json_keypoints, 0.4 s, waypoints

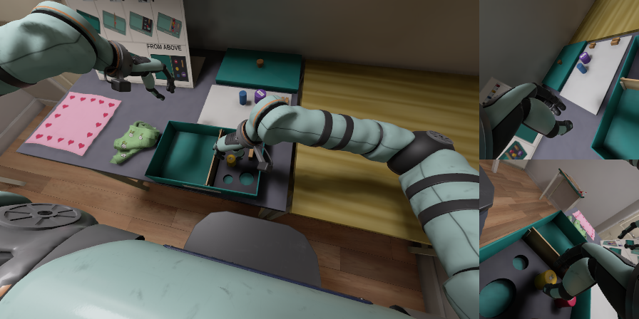R 349 107 66, 1 1 -100, -4 100 1, 33, tips 13 16 104, 18 62 105, 3 62 106. L 458 307 172, 0 1 -100, -94 35 1, 20, tips 13 -23 104, 18 -55 105, 4 -55 105. Base. Head 13 54. Camera 168 18 490, 38 13 -91, 22 -97 -5
{"right": {"points": [347.4, 105.6, 186.1, 349.6, 80.8, 65.8, 347.7, 134.0, 66.5], "thumb": [12.8, 16.2, 104.5], "index": [18.3, 62.0, 105.0], "middle": [2.9, 62.1, 105.5]}, "left": {"points": [458.5, 306.2, 291.7, 439.3, 314.0, 171.9, 476.5, 300.2, 171.6], "thumb": [12.6, -23.1, 104.2], "index": [18.1, -55.4, 105.4], "middle": [3.8, -55.4, 105.0]}, "base": [0.0, 0.0, 0.000], "head": [0.227, 0.948]}

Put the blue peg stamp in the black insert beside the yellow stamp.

{"right": {"points": [396.1, 109.8, 227.8, 395.2, 84.3, 107.5, 399.4, 137.8, 108.1], "thumb": [12.1, 15.8, 104.5], "index": [18.2, 62.1, 105.0], "middle": [3.0, 62.7, 105.5]}, "left": {"points": [458.5, 306.3, 291.7, 439.4, 314.0, 171.8, 476.5, 300.3, 171.5], "thumb": [12.9, -22.4, 105.0], "index": [18.1, -55.2, 105.3], "middle": [3.8, -55.3, 105.0]}}
